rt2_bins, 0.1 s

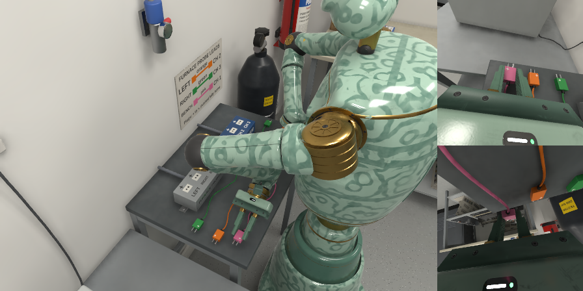R 229 -301 825, -1 -71 -71, 100 -5 4, 24. L 234 258 824, 3 87 -50, 100 -5 -4, 24. Base. Camera 14 775 1708, 35 -64 -68, -88 -47 -2

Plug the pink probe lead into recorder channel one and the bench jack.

0 133 133 137 140 116 116 223 134 123 138 117 139 116 222 128 128 128
